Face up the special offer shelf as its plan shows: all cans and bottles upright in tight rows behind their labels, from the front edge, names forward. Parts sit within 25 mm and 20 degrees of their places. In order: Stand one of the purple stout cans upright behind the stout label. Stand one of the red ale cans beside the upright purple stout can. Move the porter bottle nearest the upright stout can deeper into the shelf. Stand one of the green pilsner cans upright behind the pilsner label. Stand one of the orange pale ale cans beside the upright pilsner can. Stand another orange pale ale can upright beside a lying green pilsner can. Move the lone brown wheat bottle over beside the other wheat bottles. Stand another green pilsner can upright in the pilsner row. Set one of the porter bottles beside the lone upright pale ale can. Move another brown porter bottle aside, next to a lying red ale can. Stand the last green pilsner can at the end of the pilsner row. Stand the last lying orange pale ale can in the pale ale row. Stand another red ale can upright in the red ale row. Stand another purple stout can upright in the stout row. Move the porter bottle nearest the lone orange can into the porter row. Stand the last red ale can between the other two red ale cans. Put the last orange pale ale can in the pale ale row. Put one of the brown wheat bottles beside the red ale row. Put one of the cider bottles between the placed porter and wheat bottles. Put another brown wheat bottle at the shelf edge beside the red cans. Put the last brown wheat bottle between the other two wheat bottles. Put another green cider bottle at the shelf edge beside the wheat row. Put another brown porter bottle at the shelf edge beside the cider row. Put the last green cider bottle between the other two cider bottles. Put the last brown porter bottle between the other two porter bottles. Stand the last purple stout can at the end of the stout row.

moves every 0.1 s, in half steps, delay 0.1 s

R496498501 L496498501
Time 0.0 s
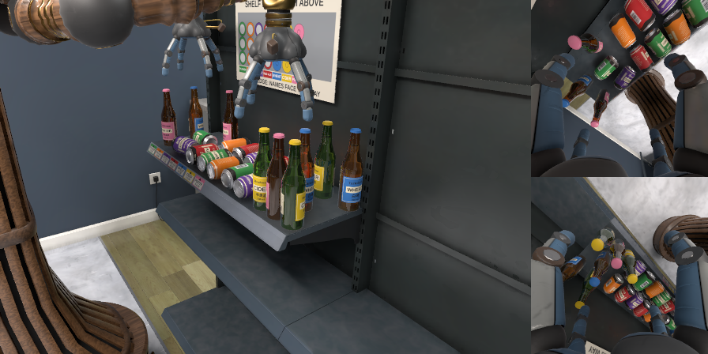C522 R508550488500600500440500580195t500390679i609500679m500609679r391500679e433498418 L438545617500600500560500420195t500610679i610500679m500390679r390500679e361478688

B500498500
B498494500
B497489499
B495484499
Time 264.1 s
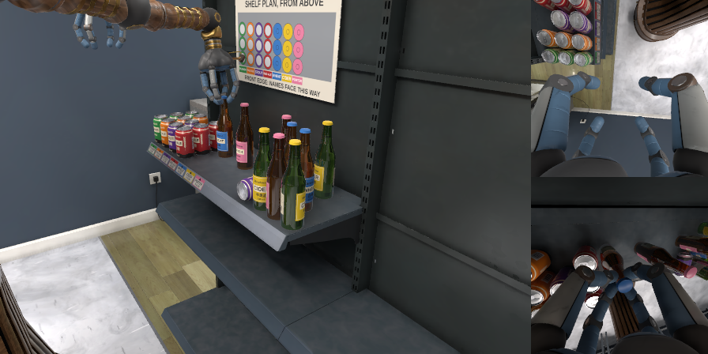C522 R463571611516596477476481405019t500484677i524500678m500522678r485500677e412494529 L354524628500600500493500400100t500560679i559500679m500440679r441500679e252449603

Ri501500500m500501500r499500500
Rt500499500i501500500m500501500r498500500
Rt500499499i501500499m500501499r498500499
Rt500497499i502500499m500502499r497500499
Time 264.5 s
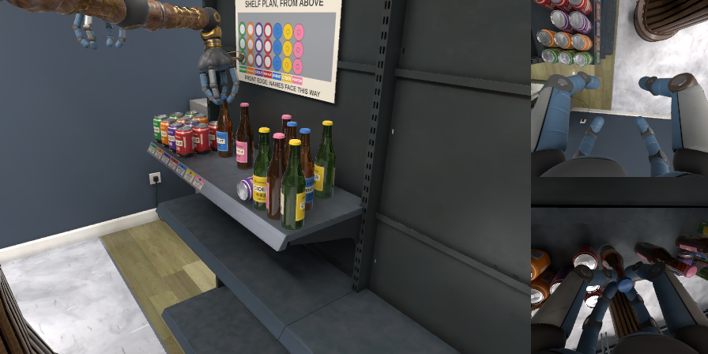C522 R463571610516596477476481405024t500481677i527500678m500524678r483500678e411495529 L354524628500600500493500400100t500560679i559500679m500440679r441500679e252449603

Rt500488501i509500500m500509500r487500501
R497498490i510500500m500510500
Rt500492502i507500501m500506501r490500501
Rt500497501i501500501m500501501
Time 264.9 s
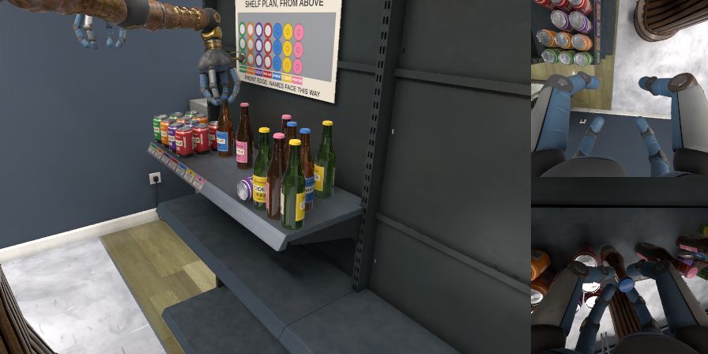C522 R463571610516596477476481405040t500471678i534500678m500531678r473500678e412495529 L354524628500600500493500400100t500560679i559500679m500440679r441500679e252449603

Ri497500501
Ri495500500r499500500
hold
hold
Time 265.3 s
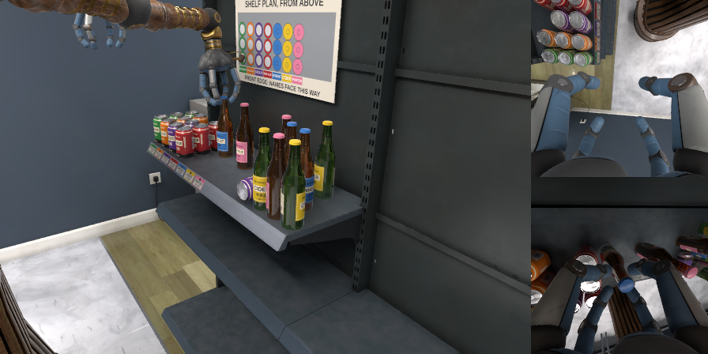C522 R463571610516596477477481405044t500469679i533500679m500532679r469500678e412495529 L354524628500600500493500400100t500560679i559500679m500440679r441500679e252449603

hold
R496494488r499500500
R494482492
R491468495
R492454497e549464492
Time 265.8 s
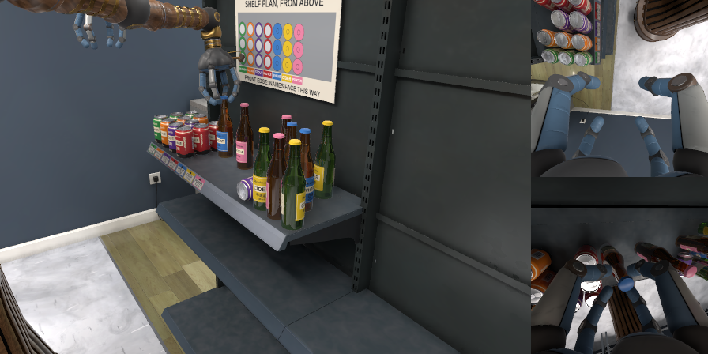C522 R463570611516596477477481405044t500469679i532500679m500532679r468500678e412494529 L354524628500600500493500400100t500560679i559500679m500440679r441500679e252449603

R491442497t500502500i498501500m500498500r502500500e547458493
R498422489t500503498i495500498m500495498r505500498e497464503
R500412481501498503500t500509497i487500495m500487495r512500495
R508428471501492503500t500501500i499500500m500498500r501500500
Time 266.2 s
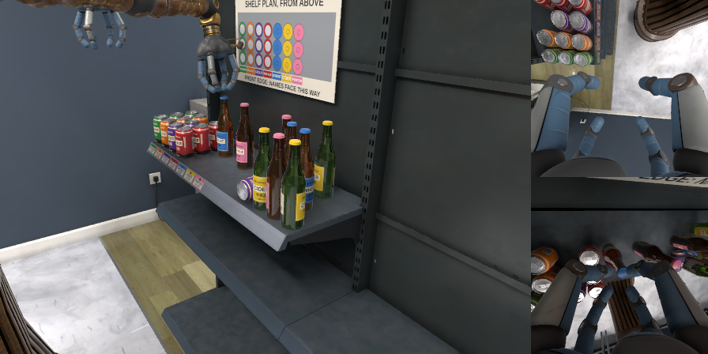C522 R463557612516596477477481405041t500470678i530500678m500530679r470500678e415486530 L354524628500600500493500400100t500560679i559500679m500440679r441500679e252449603

R521454458499486504500t500503499i495500498m500495498r505500498
R533480446498482506500t500496502i506500503m500506503r494500503
R549494437500478506500
R561500428499472508500
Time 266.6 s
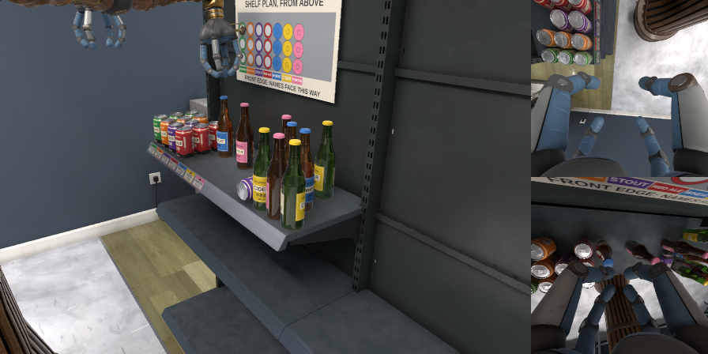C522 R467546605514597479487481403031t500474677i525500676m500525677r475500676e400487532 L353524628500600500493500400100t500560679i559500679m500440679r441500679e252449603

R569500416499468508500e494518500
R579498405501462511500t500499500e503516497
R585498396501458511500e518514498
R590498392501456511500e533510497
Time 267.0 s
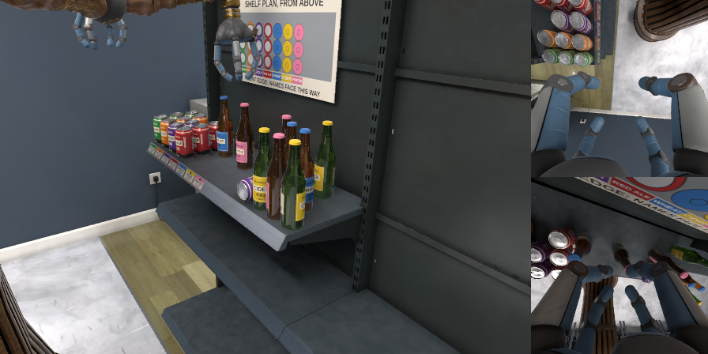C522 R483547588511598484513483402039t500471679i529500679m500529679r470500678e395492532 L354524628500600500493500400100t500560679i559500679m500440679r441500679e253448604

R593498390501456511500e542506493
R595498389501456509500
R595498391501454509500
R593498390503454510500e572500487
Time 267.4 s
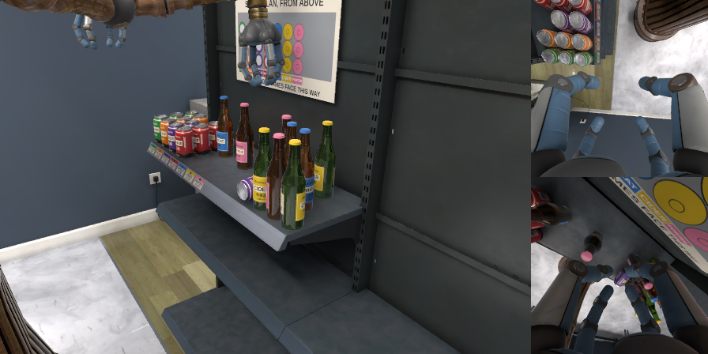C522 R503546565508599489547487413039t500470679i529500679m500529679r470500678e403494531 L354524628500600500493500400100t500560679i559500679m500440679r441500679e252449603

R591500390504454508500e577498484 L499498496
R588498393504456506500e583500480
R584498398504458506500e582496476
R576498408504462506500e581492473
